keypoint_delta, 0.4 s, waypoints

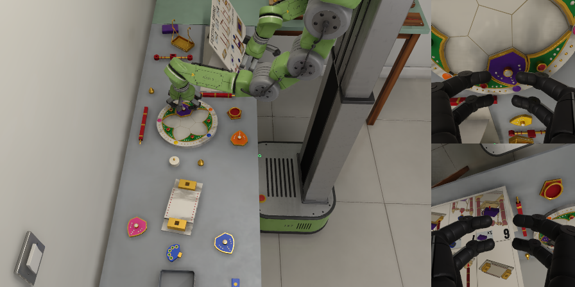R 121 1118 1162, -26 96 9, -29 1 -96, 25, tips 18 -21 130, 18 20 131, -18 20 130, -18 -20 130. L -120 1223 1052, 3 97 24, -99 0 14, 30, tips 18 23 131, 18 -23 131, -18 -20 131, -18 20 130. Base. Camera 1269, 0 82 58, 100 0 0

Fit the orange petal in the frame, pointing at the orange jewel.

R501500499501499505498500496i500500500m500499500r500500500 L552477352480501478468501517t500498499i500502500m500500500r500500500 B500500500
